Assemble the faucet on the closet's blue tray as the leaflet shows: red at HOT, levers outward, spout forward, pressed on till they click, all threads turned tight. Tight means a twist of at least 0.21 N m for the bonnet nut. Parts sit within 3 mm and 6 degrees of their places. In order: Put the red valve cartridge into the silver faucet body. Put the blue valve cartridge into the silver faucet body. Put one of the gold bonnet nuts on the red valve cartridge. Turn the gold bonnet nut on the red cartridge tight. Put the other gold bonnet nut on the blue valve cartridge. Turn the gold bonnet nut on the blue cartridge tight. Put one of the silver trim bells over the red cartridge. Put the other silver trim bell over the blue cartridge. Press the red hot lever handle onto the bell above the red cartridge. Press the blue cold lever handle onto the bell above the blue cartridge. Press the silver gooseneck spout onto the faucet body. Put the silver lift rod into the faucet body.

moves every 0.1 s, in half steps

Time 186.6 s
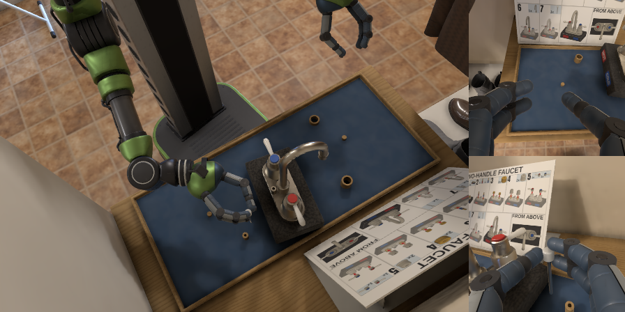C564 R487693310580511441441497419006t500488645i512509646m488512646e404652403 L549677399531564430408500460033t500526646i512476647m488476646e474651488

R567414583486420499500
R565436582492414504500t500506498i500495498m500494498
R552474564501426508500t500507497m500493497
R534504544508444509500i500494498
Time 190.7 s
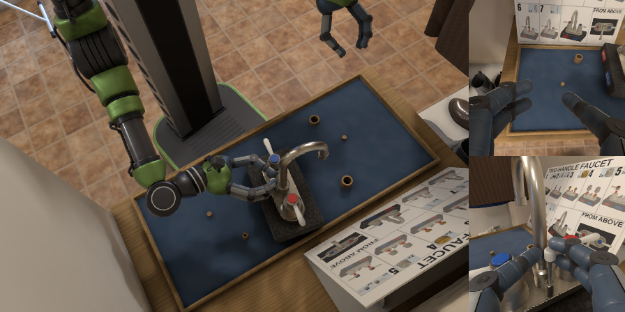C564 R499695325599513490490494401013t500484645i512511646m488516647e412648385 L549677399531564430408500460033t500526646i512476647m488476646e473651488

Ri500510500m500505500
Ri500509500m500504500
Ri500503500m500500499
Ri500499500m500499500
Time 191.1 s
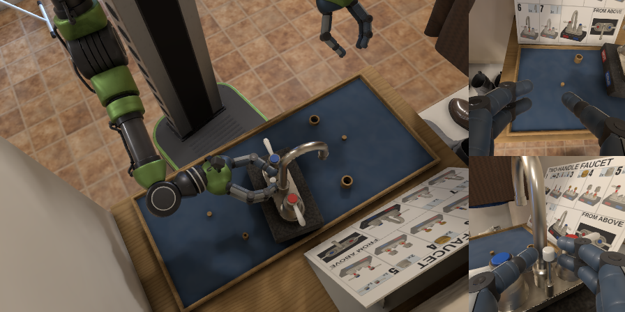C564 R499695325599513490491494401022t500481645i512520646m488519646e412648385 L549677399531564430408500460033t500526646i512476647m488476646e473651488

Rm500498500
hold
R496496502
R490494503
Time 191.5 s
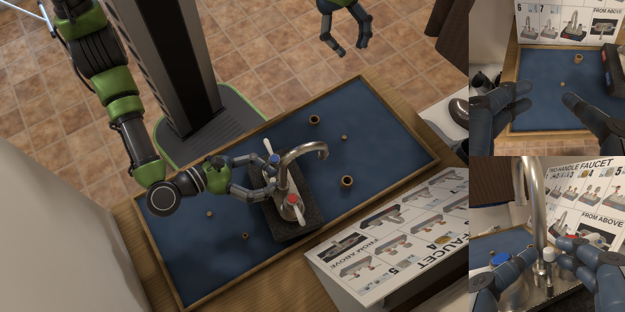C564 R498695325599513490491494401020t500481645i512518646m488518647e412648385 L549677399531564430408500460033t500526646i512476647m488476646e473651488

R482492504
R475490506
R471488505
R468488505
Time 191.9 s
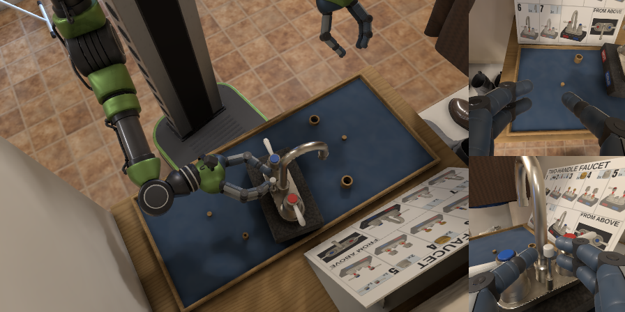C564 R495694326599513490490494401020t500481645i512518646m488518647e410649387 L549677399531564430408500460033t500526646i512476647m488476646e473651488

R473488505
R482492504
hold
hold
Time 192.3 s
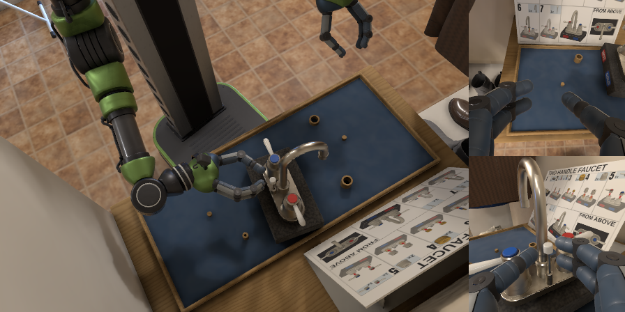C564 R492692326599513490490494401020t500481645i512518646m488518647e409650389 L549677399531564430408500460033t500526646i512476647m488476646e473651488

hold
R488488503499504504500t500495500i500504500m500505500
R473478505497508510500t500487500i500513500m500513500
R455468508500514520500t500480500i500519500m500519500
R444460510505520529500
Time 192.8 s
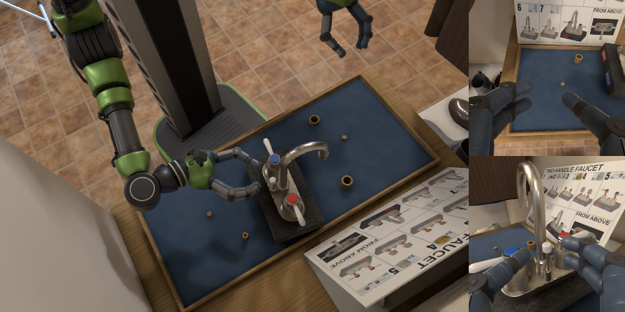C564 R489690326597518486487493401042t500470645i512529647m488529647e407651394 L549677399531564430408500460033t500526646i512476647m488476646e473651488

R435456512513526538500t500491500
R432456512519532543500m500504500
R432462512522534540500
R439470510520532533500
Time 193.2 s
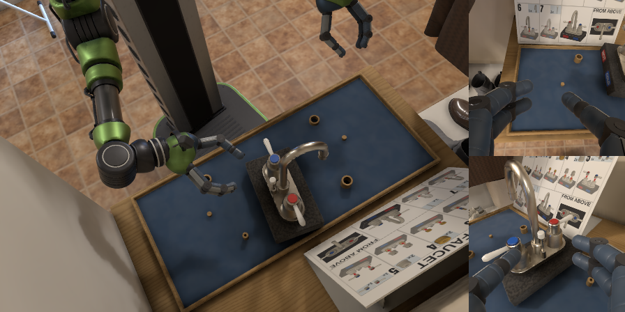C564 R478684328588541474473497404059t500461645i512537646m488537647e402652408 L548677399531564430408500460033t500526646i512476647m488476646e474651488

R457480507514522521500
R476490504
hold
hold
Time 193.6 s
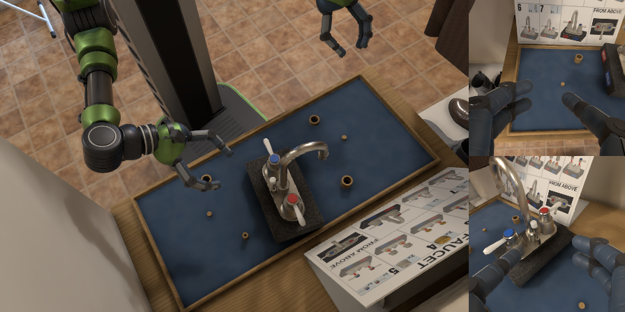C564 R472682328581550469464500407060t500461645i512537646m488538647e401652413 L549677399531564430408500460033t500526646i512476647m488476646e474651488

hold
hold
hold
hold
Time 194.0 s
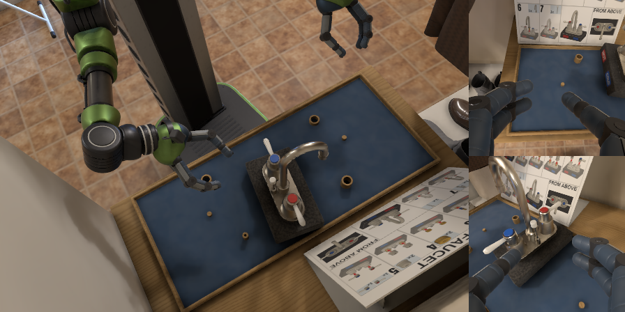C564 R472682328581550469464500407060t500461645i512537646m488538647e401652413 L549677399531564430408500460033t500526646i512476647m488476646e474651488

hold
hold
hold
hold
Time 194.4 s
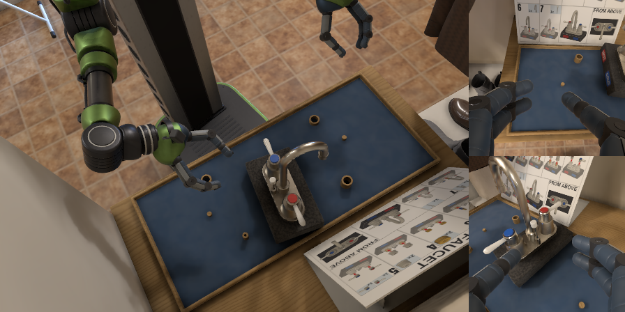C564 R472682328581550469464500407060t500461645i512537646m488538647e401652413 L549677399531564430408500460033t500526646i512476647m488476646e474651488

done
